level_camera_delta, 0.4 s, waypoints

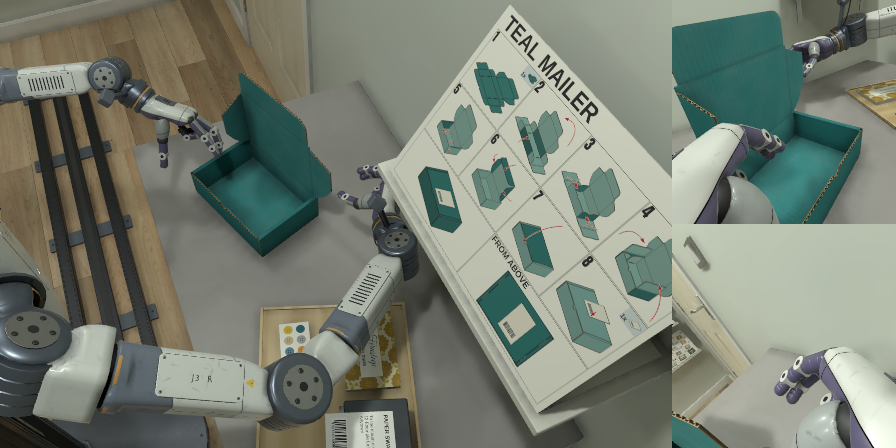R 37 954 730, -69 41 60, 64 -5 77, 49, tips 15 15 125, 24 79 125, 7 79 126, -10 40 66, -21 39 59. L -304 963 811, 23 84 -50, -97 21 -11, 96, tips 15 13 123, 23 -105 124, 7 -107 125, -10 -41 66, -21 -39 60. Base. Camera 1096, 0 83 55, 100 0 0

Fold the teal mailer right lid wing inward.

R491503548502510510501t500499500i500500500m500501500r500500500l500500500 L539509475529523505499t500500500i500500500m500500500r500500500l500500500 B500500500
